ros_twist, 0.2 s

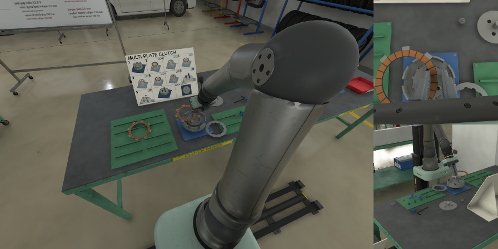R 509 -114 121, 48 1 -88, 5 -100 1, 19. Base. Camera 6 124 626, 62 -22 -75, -34 -94 0

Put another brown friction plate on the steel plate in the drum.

twist: {linear: {x: -0.031, y: -0.129, z: -0.025}, angular: {x: 0.04, y: 0.02, z: -0.14}}
gripper: {position: 0.000}
cmd_vel: {linear: {x: 0.000, y: 0.000}, angular: {z: 0.00}}
